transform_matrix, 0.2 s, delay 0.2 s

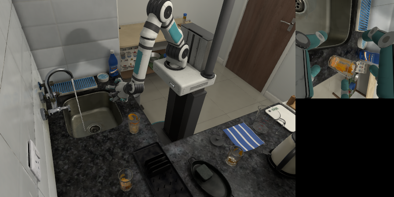R 454 -71 982, 19 -77 -62, -78 -50 38, 111, tips 0 -63 147, 60 -20 147, 37 51 147, -37 52 146, -60 -20 147. Base. Camera 797 886 1804, -39 -64 -66, -87 49 5
matrix: 0.598 -0.780 0.187 0.454 -0.409 -0.497 -0.765 -0.071 0.689 0.381 -0.616 0.982; gripper: 0.111; thumb: 0.000 -0.063 0.147; index: 0.060 -0.020 0.147; middle: 0.037 0.051 0.147; ring: -0.037 0.052 0.146; little: -0.060 -0.020 0.147
base: 0.000 0.000 0.000

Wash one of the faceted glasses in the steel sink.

matrix: 0.280 -0.959 -0.032 0.384 -0.682 -0.176 -0.710 -0.099 0.675 0.221 -0.704 0.973; thumb: 0.000 -0.064 0.147; index: 0.061 -0.020 0.147; middle: 0.038 0.051 0.147; little: -0.061 -0.020 0.147
